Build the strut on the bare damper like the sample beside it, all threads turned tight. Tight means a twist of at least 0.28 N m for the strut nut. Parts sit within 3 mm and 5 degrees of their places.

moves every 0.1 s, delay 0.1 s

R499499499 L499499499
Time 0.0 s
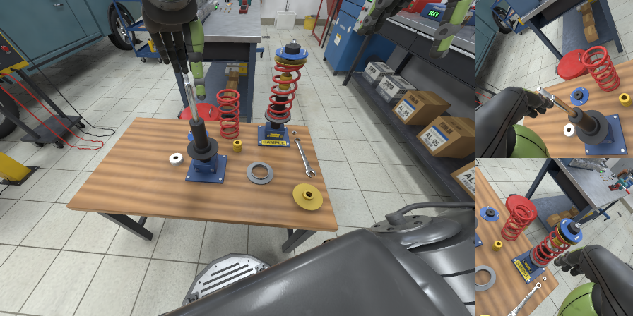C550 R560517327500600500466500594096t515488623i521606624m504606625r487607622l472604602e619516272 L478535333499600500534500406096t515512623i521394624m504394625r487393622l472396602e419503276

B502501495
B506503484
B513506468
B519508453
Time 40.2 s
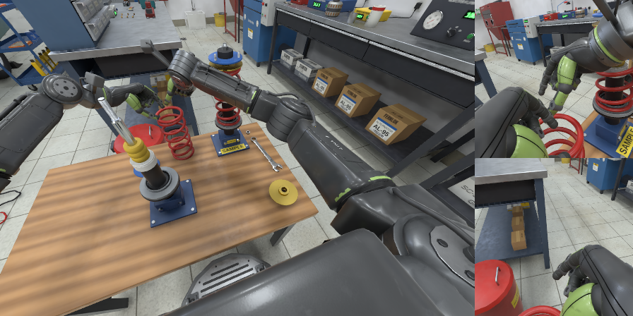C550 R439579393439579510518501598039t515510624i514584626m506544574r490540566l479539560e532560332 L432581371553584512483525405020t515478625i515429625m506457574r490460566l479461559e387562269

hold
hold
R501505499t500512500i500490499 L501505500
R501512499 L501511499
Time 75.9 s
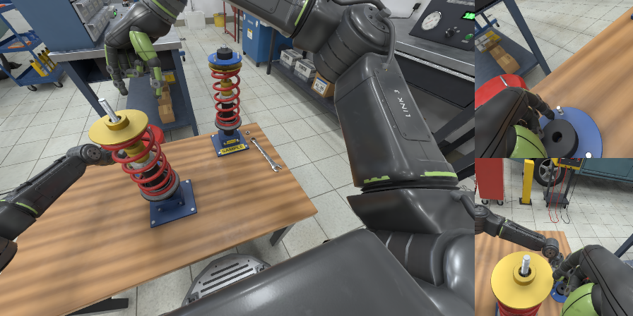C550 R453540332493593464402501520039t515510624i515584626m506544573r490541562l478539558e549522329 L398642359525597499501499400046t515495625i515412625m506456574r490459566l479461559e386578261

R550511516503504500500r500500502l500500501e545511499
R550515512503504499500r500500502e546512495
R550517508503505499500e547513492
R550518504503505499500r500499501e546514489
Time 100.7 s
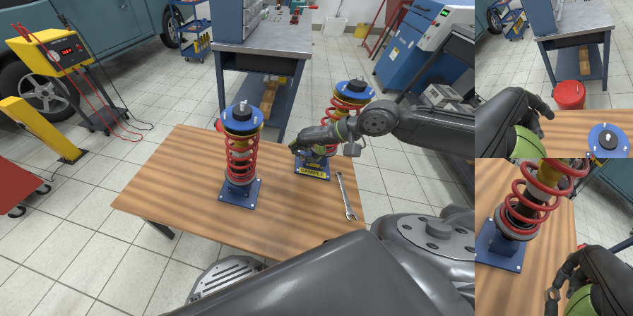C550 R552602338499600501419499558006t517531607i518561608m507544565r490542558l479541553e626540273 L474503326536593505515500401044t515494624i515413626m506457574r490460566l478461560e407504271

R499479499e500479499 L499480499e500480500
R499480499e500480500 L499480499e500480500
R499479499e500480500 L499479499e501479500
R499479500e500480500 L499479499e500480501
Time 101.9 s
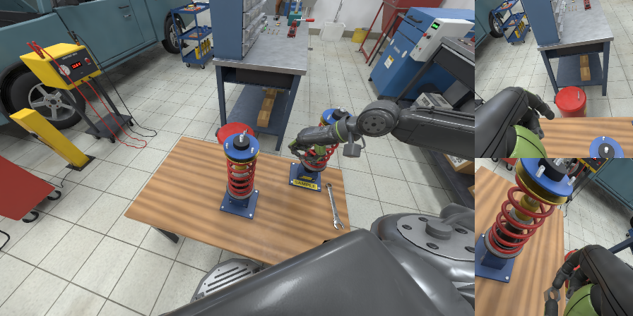C550 R552602338499600500419499558006t517531607i518561608m507544565r490542558l479541553e626542273 L474503326536593505515500401044t515494624i515413626m506457574r490460566l478461560e407506270

R499477499e500478499 L499478498e501478500
R499479498e500479499 L499479498e500480500
R500484498e500480500 L499483498e498482501
R500488499e500484501 L499489498e498487501
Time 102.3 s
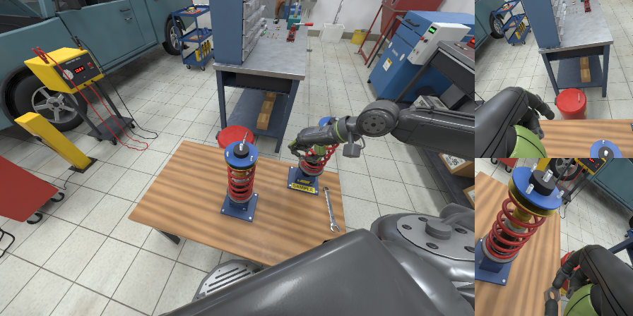C550 R552602338499600500419499558006t517531607i518561608m507544565r490542558l479541553e626542273 L474503326536593505515500401044t515494624i515413626m506457574r490460566l478461560e407506270

Le499494501
hold
L500498498
hold
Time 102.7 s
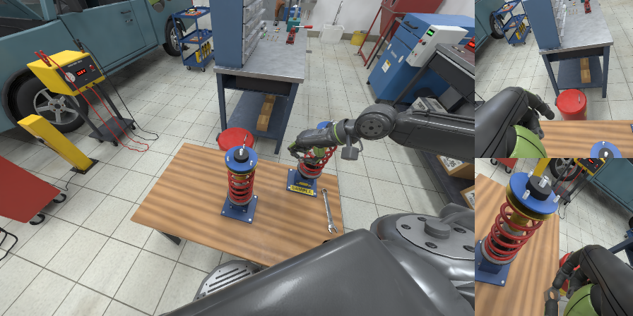C550 R553604338499600500419499558006t517531607i518561608m507544565r490542558l479541553e626542273 L474505326536593505515500401044t515494624i515413626m506457574r490460566l478461560e406507270

hold
R497489499
R493480499
R486475499
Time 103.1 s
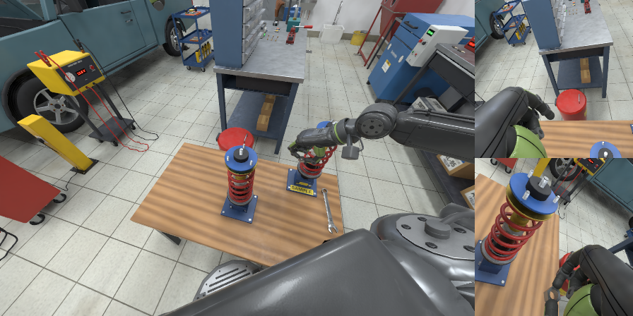C550 R552603338499600500419499558006t517531607i518561608m507544565r490542558l479541553e626542273 L474505326536593505515500401044t515494624i515413626m506457574r490460566l478461560e406507271

R478474500
R469474500
R462474501500499500500
R456478501500498500500
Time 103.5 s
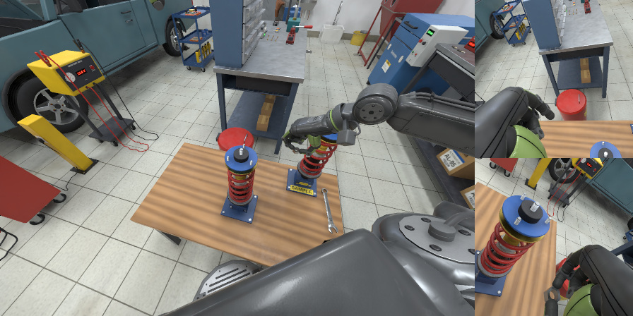C550 R543592338499600500418499558006t517531607i518561608m507544565r490542558l479541553e625546280 L474505326536593505515500401044t515494624i515413626m506457574r490460566l478461560e406507271

R453483501500497500500
R451490501501497500500
R450496501501497500500e464520547
R452502500
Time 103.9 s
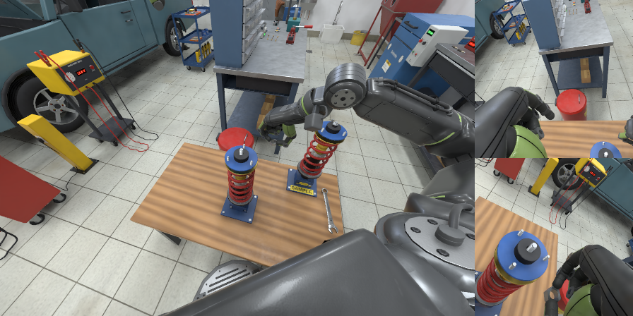C550 R521585339499600501416499554006t517531607i518561608m507544565r490542558l479541553e609560307 L474505326536593505515500401044t515494624i515413626m506457574r490460566l478461560e406507270

R457506500500498500500
R467507499
R478507499
R489504499t501501499m500500501
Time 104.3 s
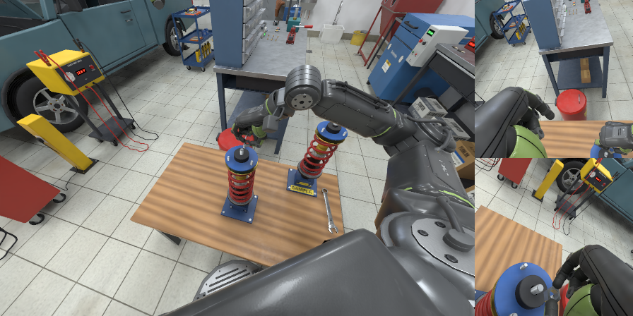C550 R505588339500600500415500552006t517531607i518561608m507544565r490542558l479541553e597565318 L475505326536593505515500401044t515494624i515413626m506457574r490460566l478461560e407506270

hold
hold
hold
hold
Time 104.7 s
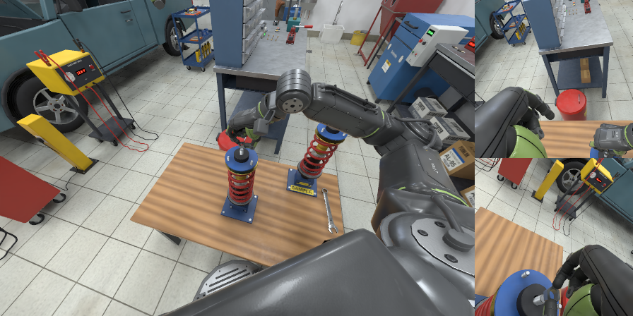C550 R503589340500600500415500552007t519531607i518561608m506544566r490542558l479541553e596565318 L475505326536593505515500401044t515494624i515413626m506457574r490460566l478461560e407506270

hold
R499498498
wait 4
R499499499499500501500
R499499499498500501500
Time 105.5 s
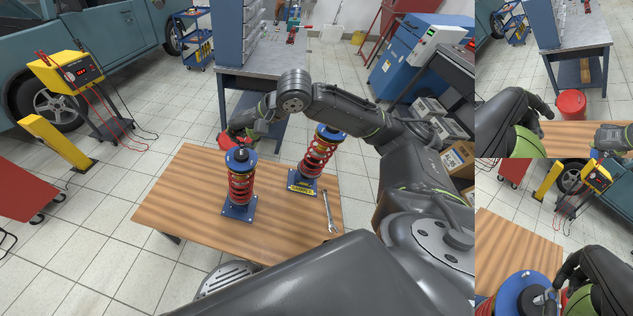C550 R503589339499600500415499552007t519531607i518561608m506544566r490542558l479541553e596565318 L475505326536593505515500401044t515494624i515413626m506457574r490460566l478461560e407506270

R499499499498500500500
R499499499498500500500
R499499499498500500500
R500499499498500500500
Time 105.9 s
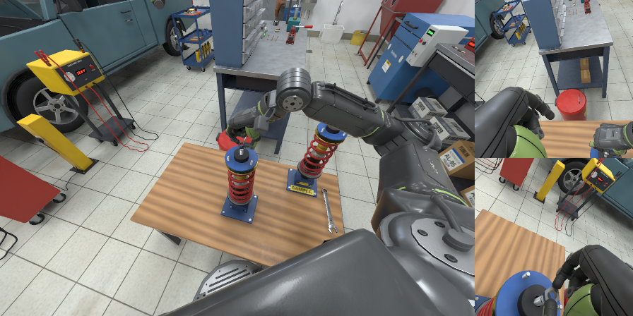C550 R503589340499600497415500552007t519531607i518561608m506544566r490542558l479541553e596566318 L475505326536593505515500401044t515494624i515413626m506457574r490460566l478461560e407506270

R500499499498500500500
R500500499498500500500
R499500498498500501500
R499499498498500501500t499502499
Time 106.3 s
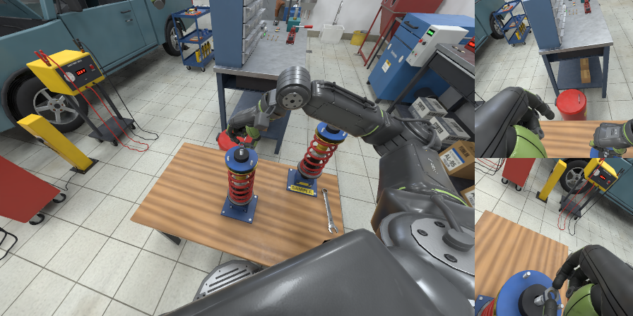C550 R503589340498600494415502552007t519531607i518561608m506544566r490542558l479541553e596566318 L475505326536593505515500401044t515494624i515413626m506457574r490460566l478461560e407506270

R499499499498500500500
R499499499498500500500
R499499499498500500500
R500499499498500500500
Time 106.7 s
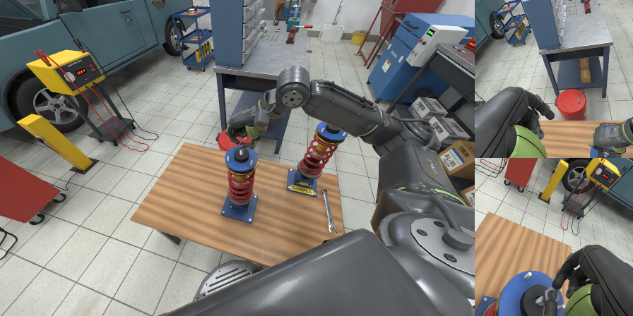C550 R503589339498600491415503552007t518531607i518561608m506544566r490542558l479541553e595566318 L475505326536593505515500401044t515494624i515413626m506457574r490460566l478461560e407506270

R500500499498500500500
R500500499498500500500
R499499499498500501500
R499499499
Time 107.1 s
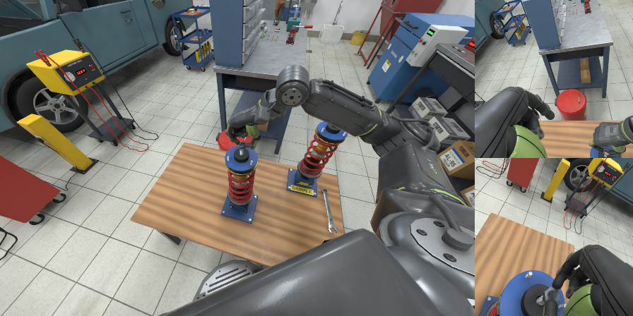C550 R503590339497599487415504552007t518531607i518561608m506544566r490542558l479541553e595566318 L475505326536593505515500401044t515494624i515413626m506457574r490460566l478461560e407506270

R500499499498500500500
R500499499498500500500
R499499499498500500500
R499500498498500500500
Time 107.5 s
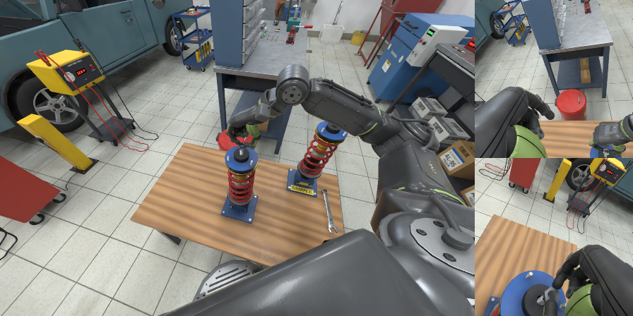C550 R503590340497599484415505552007t518531607i518561608m506544566r490542558l479541553e595566318 L475505326536593505515500401044t515494624i515413626m506457574r490460566l478461560e407506270

R499500498498500500500
R500499499498500500500
R500499499498500500500
R499499499498500501500
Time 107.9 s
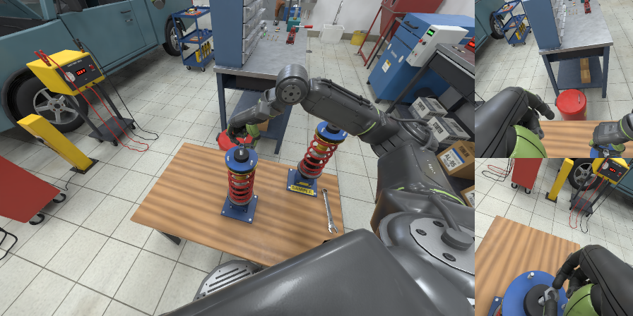C550 R503590339497598481415507551007t518531607i518561608m506544566r490542558l479541553e595567318 L475505326536593505515500401044t515494624i515413626m506457574r490460566l478461560e407506270

R499500499498500501500
R500500499498500500500
hold
R499499499498500500500
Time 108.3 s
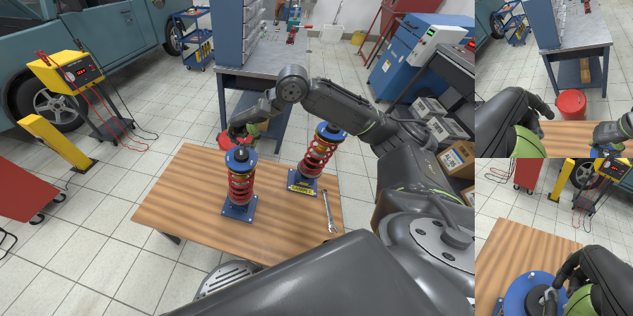C550 R503590339496597478415508551007t518531607i518561608m506544566r490542558l479541553e595567318 L475505326536593505515500401044t515494624i515413626m506457574r490460566l478461560e407506270

hold
R499499499498500500500
R500499498498500500500
R500499499498500501500
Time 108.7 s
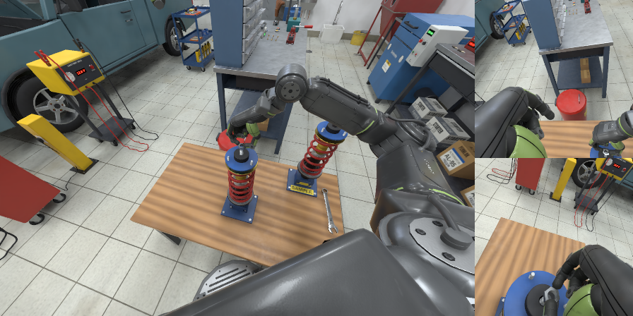C550 R503590339496597475414509551007t518531607i518561608m506544566r490542558l479541553e594567319 L475505326536593505515500401044t515494624i515413626m506457574r490460566l478461560e407506270

R500500499498500501500
R499500499498500500500
R499499499498500500500
R499499499498500500500
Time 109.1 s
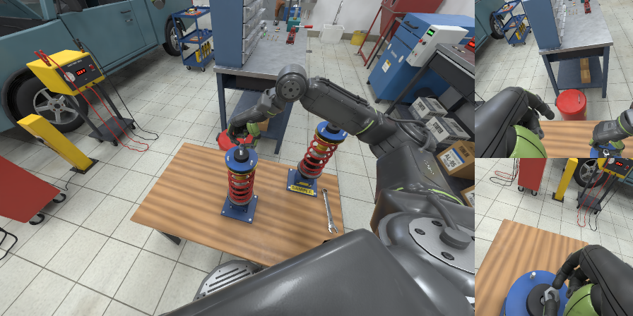C550 R503591339495596472414510551007t518531607i518561608m506544566r490542558l479541553e594568319 L475505326536593505515500401044t515494624i515413626m506457574r490460566l478461560e407506270

R499499498498500500500
R499499498498500500500
R500499499
R500500499498500501500
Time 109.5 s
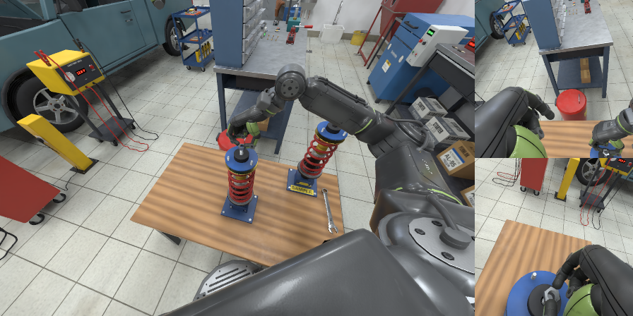C550 R503591339495595469414512550007t518531607i518561608m506544566r490542558l479541553e594568319 L475505326536593505515500401044t515494624i515413626m506457574r490460566l478461560e407506270

hold
R499499499499500500500
hold
hold
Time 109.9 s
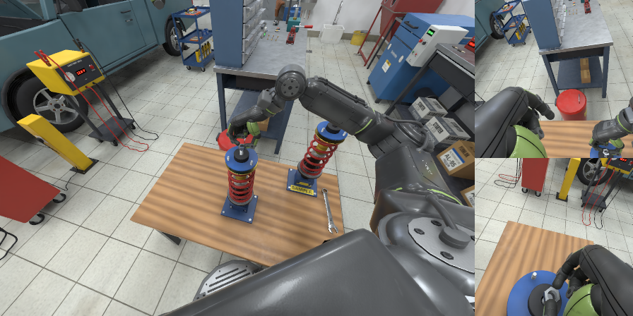C550 R503591339494594467414512550007t518531607i518561608m506544566r490542558l479541553e594568319 L475505326536593505515500401044t515494624i515413626m506457574r490460566l478461560e407506270

hold
R500500498
R500502497
R499504498
R499505498
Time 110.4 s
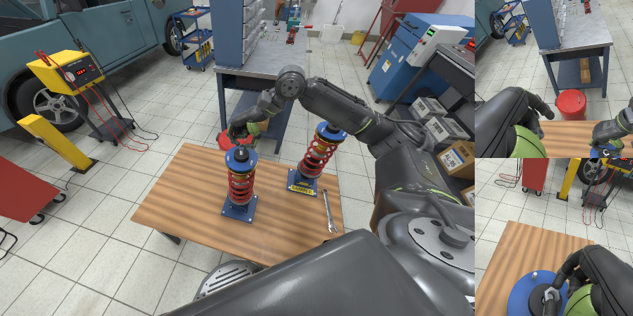C550 R503592339494594467414512550007t518531607i518561608m506544566r490542558l479541553e594568318 L475505326536593505515500401044t515494624i515413626m506457574r490460566l478461560e407506270

R499504499
R500504499
R500504499
R499504498
